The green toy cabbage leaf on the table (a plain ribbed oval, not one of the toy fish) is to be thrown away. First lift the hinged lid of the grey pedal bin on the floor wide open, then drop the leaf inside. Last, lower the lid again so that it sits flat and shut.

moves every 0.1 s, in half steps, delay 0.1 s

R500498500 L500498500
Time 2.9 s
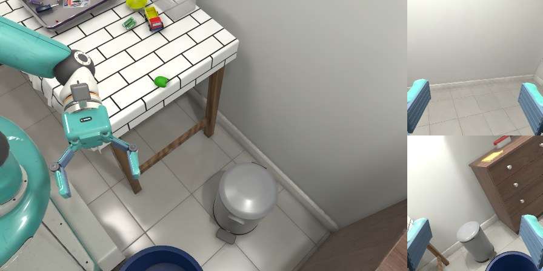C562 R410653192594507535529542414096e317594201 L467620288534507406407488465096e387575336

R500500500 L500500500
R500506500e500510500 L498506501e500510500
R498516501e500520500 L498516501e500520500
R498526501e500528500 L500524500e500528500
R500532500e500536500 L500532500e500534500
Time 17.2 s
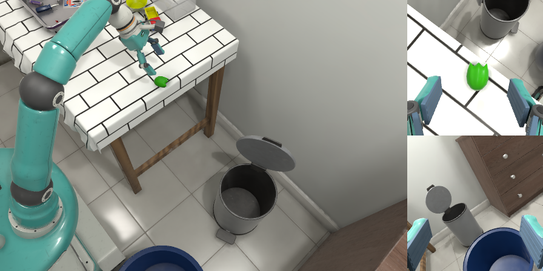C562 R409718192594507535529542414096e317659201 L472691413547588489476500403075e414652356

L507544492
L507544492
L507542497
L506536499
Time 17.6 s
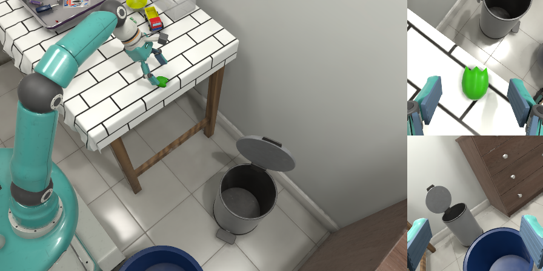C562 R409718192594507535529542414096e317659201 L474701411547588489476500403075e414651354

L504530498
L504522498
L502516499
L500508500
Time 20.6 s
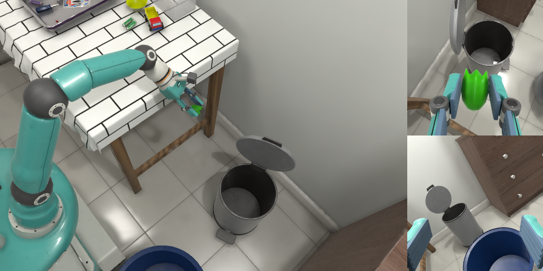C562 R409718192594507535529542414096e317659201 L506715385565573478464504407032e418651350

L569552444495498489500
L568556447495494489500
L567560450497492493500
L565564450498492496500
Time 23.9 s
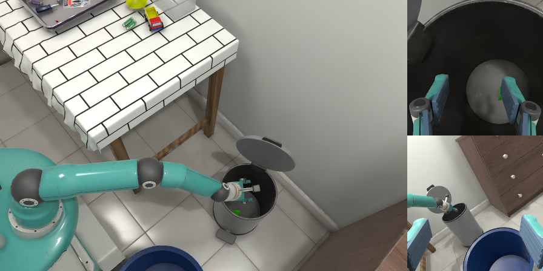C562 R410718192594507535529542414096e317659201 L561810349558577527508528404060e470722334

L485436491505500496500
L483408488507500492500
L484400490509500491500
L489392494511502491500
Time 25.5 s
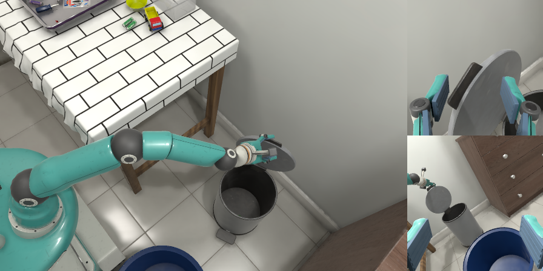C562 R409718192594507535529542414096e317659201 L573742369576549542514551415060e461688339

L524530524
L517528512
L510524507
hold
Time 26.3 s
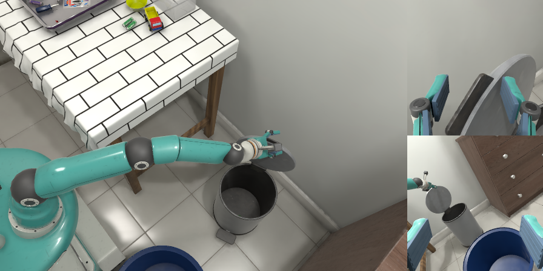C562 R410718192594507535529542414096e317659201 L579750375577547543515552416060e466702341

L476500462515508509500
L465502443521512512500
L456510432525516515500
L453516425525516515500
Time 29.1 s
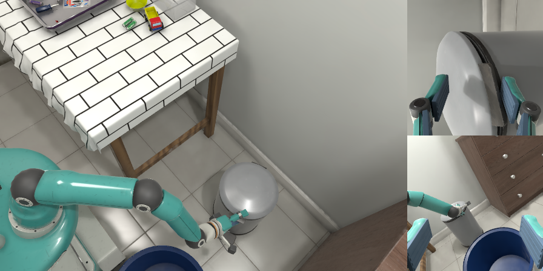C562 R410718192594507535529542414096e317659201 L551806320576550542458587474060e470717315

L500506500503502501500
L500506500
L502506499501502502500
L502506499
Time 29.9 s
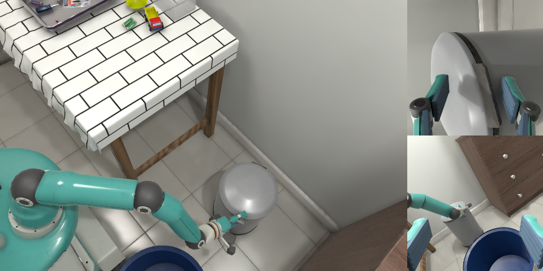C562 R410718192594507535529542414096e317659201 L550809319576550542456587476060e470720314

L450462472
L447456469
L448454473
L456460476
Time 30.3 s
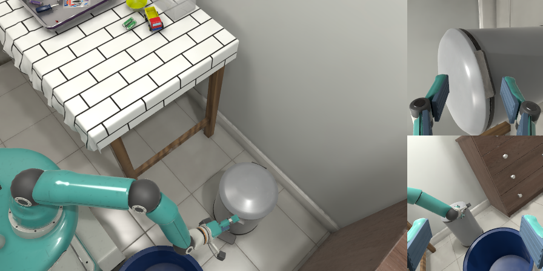C562 R410718192594507535529542414096e317659201 L540802313576550541456587476060e469709312

L466470483
L481484491
hold
L500498500
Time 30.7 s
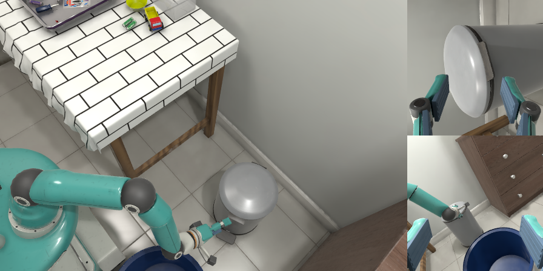C562 R409718192594507535529542414096e317659201 L532795310576550542456587476060e467701310

hold
hold
hold
hold
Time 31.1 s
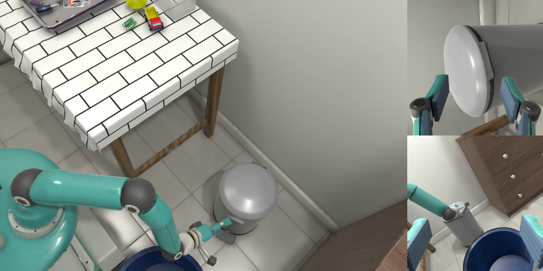C562 R410718192594507535529542414096e317659201 L532795309576550542456587476060e467701310

hold
hold
hold
hold
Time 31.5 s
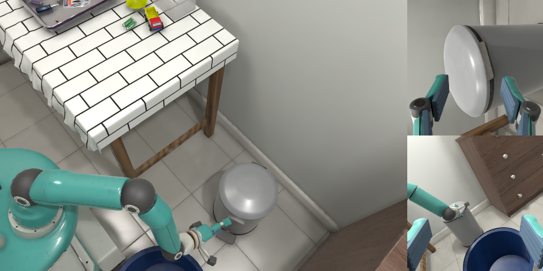C562 R410718192594507535529542414096e317659201 L532795309576550542456587476060e467701310

done
